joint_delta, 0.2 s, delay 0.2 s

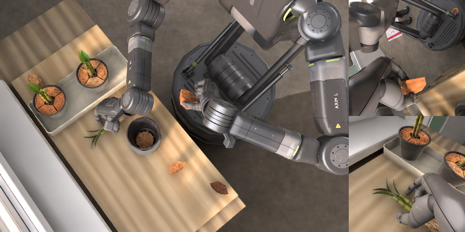R joints 55 -5 -57 62 4 -100 128, 589 -6 36, 31 20 -93, 28 -95 -12, 27, tips 15 18 124, 15 76 125, 6 44 74, -10 40 67, -22 39 59. L joints 61 58 -64 122 106 -73 -134, 343 117 145, 40 -61 -69, 91 18 37, 15, tips 14 -25 124, 15 -66 125, 7 -45 63, -11 -43 56, -22 -42 51. Torso joints 289. Base. Camera 617 386 1239, -18 -23 -96, -78 62 0

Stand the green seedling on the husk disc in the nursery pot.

R500500500500500500500491t500505500i500493500m500500500r500500500l500500500 L500500500500500500500485t501490498i501510498m500500500r500500500l501501500 B500500500
